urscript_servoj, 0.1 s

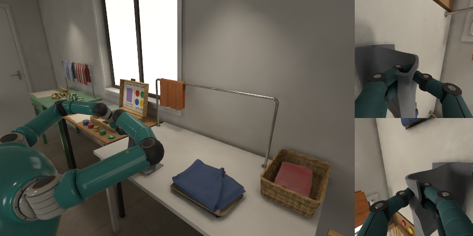R joints 125 60 -71 111 64 -88 -100, 609 -93 209, 68 -1 -73, -73 1 -68, 0, tips 0 -7 146, 12 3 146, -12 4 148. L joints 124 61 -72 110 64 -86 -103, 616 102 198, 67 1 -74, 74 -1 67, 0, tips 0 4 141, 12 -7 144, -12 -6 144. Torso joints 359. Base. Camera -13 -823 695, 71 60 -36, 64 -76 0
servoj([2.1738, 1.0455, -1.2306, 1.9334, 1.1223, -1.5342, -1.7486]) # right
rq_move(255) # right
set_thumb([0.000, -0.007, 0.146]) # right
set_index([0.012, 0.003, 0.146]) # right
set_middle([-0.012, 0.004, 0.148]) # right
servoj([2.1620, 1.0663, -1.2545, 1.9240, 1.1232, -1.4938, -1.7896]) # left
rq_move(255) # left
set_thumb([0.000, 0.004, 0.141]) # left
set_index([0.012, -0.007, 0.144]) # left
set_middle([-0.012, -0.006, 0.144]) # left
set_torso([0.359])
set_base([0.000, 0.000, 0.0000])

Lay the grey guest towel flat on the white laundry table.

servoj([2.1369, 1.0242, -1.2502, 1.8776, 1.0884, -1.4882, -1.7751]) # right
set_thumb([0.000, 0.027, 0.123]) # right
set_index([0.012, -0.023, 0.131]) # right
set_middle([-0.012, -0.024, 0.130]) # right
servoj([2.1256, 1.0450, -1.2723, 1.8679, 1.0896, -1.4491, -1.8162]) # left
set_thumb([0.000, -0.016, 0.128]) # left
set_index([0.012, 0.012, 0.134]) # left
set_middle([-0.012, 0.013, 0.134]) # left
